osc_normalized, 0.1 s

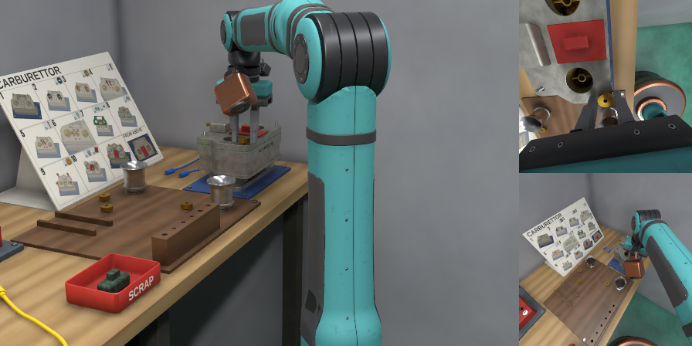R 608 -180 124, 0 0 -100, -76 -65 0, 30. Camera -736 673 539, 80 -53 -30, -55 -83 0

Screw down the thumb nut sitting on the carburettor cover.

[0.003, 0.003, 0.004, 0.002, 0.000, -0.300, 1.00]
